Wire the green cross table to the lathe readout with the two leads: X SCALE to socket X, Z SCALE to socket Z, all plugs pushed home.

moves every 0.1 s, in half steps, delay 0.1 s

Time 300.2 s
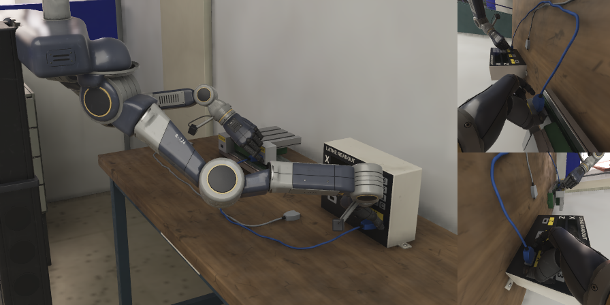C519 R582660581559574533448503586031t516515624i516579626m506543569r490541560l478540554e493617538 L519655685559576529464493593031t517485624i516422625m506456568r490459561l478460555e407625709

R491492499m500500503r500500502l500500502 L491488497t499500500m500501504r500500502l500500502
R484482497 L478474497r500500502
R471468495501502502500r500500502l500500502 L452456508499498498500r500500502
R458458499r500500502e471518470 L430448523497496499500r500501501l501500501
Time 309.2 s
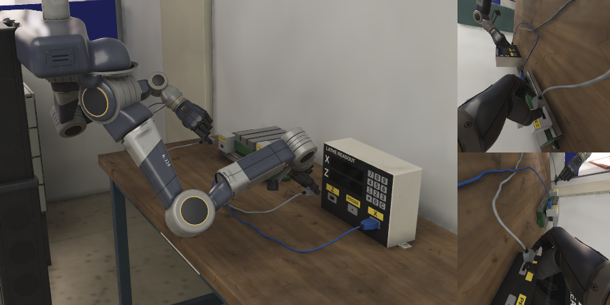C519 R551654616558576530451503587014t515525624i515564626m507545563r490542556l478542551e477635539 L480653718557577530457497590013t517473624i517433625m506455563r489457556l478458551e372631705

R526526502498500501500 L511528521
R525512506 L518514517e518490515
R522502508500500500500 L519504513
R513498506 L513500508
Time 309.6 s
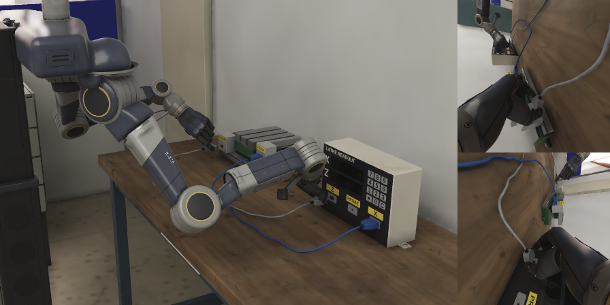C519 R557660616557577530450503587014t515525624i515564626m507545563r490542556l478542551e480633541 L483660723558576529458498591013t517473624i517433625m506455563r489457556l478458551e375632706

R508498504 L508498504
hold
hold
hold
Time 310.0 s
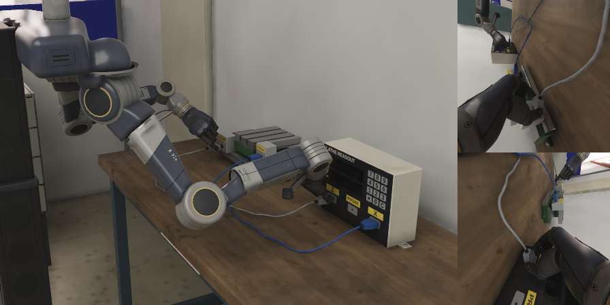C519 R559660618557577530450503587014t515525624i515564626m507545563r490542556l478542551e482632542 L485660724558576529458498591013t517473624i517433625m506455563r489457556l478458551e377631707

R502500499 L503498501
R505500503 L507498502
R507500502 L508498504
R507498502 L506498504
R509498501502500499500 L506498506
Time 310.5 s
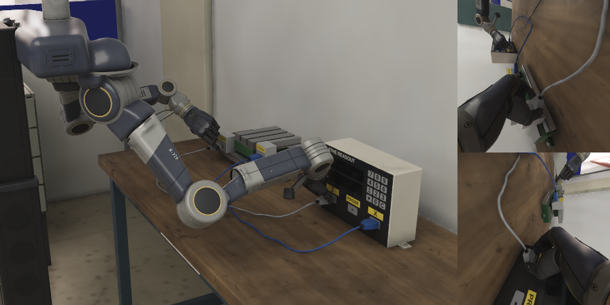C519 R560660618557577530450503587014t515525624i515564626m507545563r490542556l478542551e483631543 L486660724558576529458498591013t517473624i517433625m506455563r489457556l478458551e378630708

R509498503 L508500506
R509500501 L506500506
hold
Lt500467486
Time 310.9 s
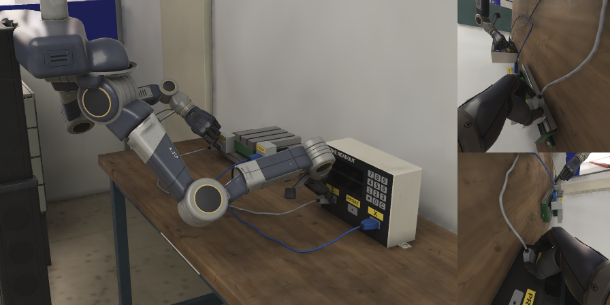C519 R561660618557577531450502586014t516525624i515565626m507545563r490542556l478542551e484631544 L487659725558576528458498591013t520472624i517433625m506455563r489457556l478458551e379629709

hold
L504502505502498499500
R511502503499500496500 L506502506504498499500
R514502504500500494500 L509502509506500498500
